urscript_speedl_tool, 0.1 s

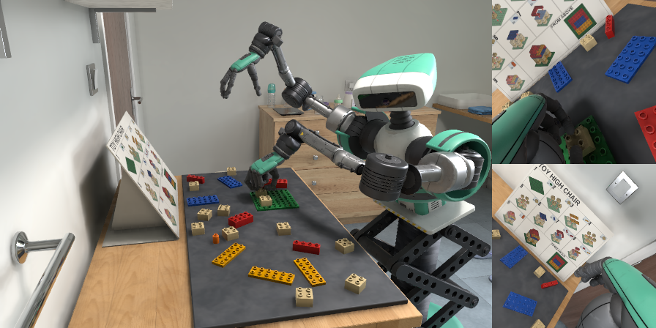R -13 198 1303, 0 100 1, -94 0 -35, 96, tips 15 -12 123, 21 106 124, 4 106 125, -13 107 122, -28 104 102. L 45 480 1129, -1 100 0, 99 1 16, 8, tips 17 -31 107, 18 -62 108, 7 -45 63, -10 -43 56, -22 -41 51. Base. Camera 513, 0 32 95, 100 1 0

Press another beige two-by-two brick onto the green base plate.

speedl(in_tool([0.000, 0.000, 0.000, 0.00, 0.00, 0.00]), a=5) # right
rq_move(0) # right
set_thumb([0.000, 0.000, 0.000]) # right
set_index([0.000, 0.000, 0.000]) # right
set_middle([0.000, 0.000, 0.000]) # right
set_ring([0.000, 0.000, 0.000]) # right
set_little([0.000, 0.000, 0.000]) # right
speedl(in_tool([-0.002, 0.003, -0.006, 0.00, 0.00, 0.00]), a=5) # left
rq_move(255) # left
set_thumb([-0.005, 0.010, 0.006]) # left
set_index([-0.006, -0.015, 0.009]) # left
set_middle([0.000, 0.000, 0.000]) # left
set_ring([0.000, 0.000, 0.000]) # left
set_little([0.000, 0.000, 0.000]) # left
set_base([0.000, 0.000, 0.00])
